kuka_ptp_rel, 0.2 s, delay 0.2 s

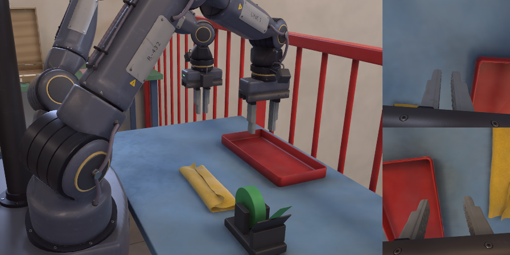R joints -34 47 -13 74 -9 69 -62, 528 -9 147, 0 0 -100, -100 -1 0, 45. L joints 15 27 19 97 -33 63 -71, 477 257 120, 0 0 -100, 100 1 0, 13. Torso joints 530. Base. Camera 45 -811 474, 33 88 -34, 94 -35 0

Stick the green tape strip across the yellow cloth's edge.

R: PTP_REL {A1 0.01, A2 0.05, A3 0.02, A4 -0.07, A5 0.00, A6 0.03, A7 0.01}
L: PTP_REL {A1 0.01, A2 0.05, A3 0.00, A4 -0.07, A5 0.00, A6 0.02, A7 -0.03}
